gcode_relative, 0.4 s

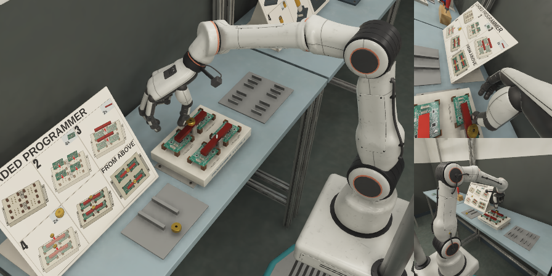R 636 78 97, 1 1 -100, 77 63 1, 47, tips 23 32 177, 34 101 178, 9 101 178, -14 57 94, -30 55 84. Base. Camera 20 961 1121, 34 -61 -71, -88 -48 0

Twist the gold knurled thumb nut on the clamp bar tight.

G91 G1 X-14.2 Y-33.8 Z0.1 A0.0 B0.0 C0.0 S47.0
